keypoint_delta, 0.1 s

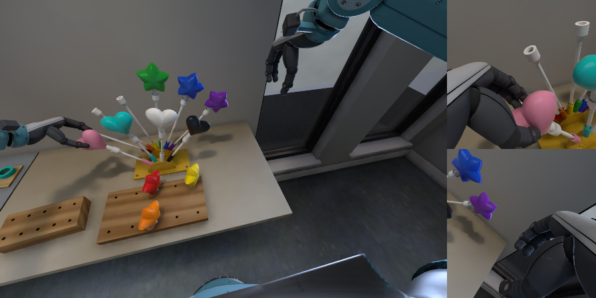R 136 203 405, 0 100 1, -23 -1 97, 49, tips 15 15 124, 24 79 125, 6 79 125. L -449 394 400, 64 76 13, 19 1 -98, 33, tips 14 -21 124, 24 -69 125, 7 -70 125. Base. Head -13 48. Camera 625, 0 74 67, 100 0 0

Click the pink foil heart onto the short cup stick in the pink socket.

R500500501502501496500501505t500500500i500499500m500500500 L501501500498500511504501484t501498500i500501499m500501499 B500500500
